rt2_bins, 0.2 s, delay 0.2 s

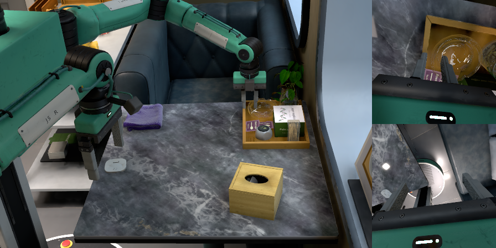R 448 -223 1091, 0 0 -100, 0 -100 0, 110. L 591 538 798, 0 0 -100, 98 21 0, 28. Camera 908 -956 1683, -30 79 -53, 95 31 -8

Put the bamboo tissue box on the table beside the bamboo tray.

0 128 128 128 128 128 128 0 135 98 140 128 128 99 190
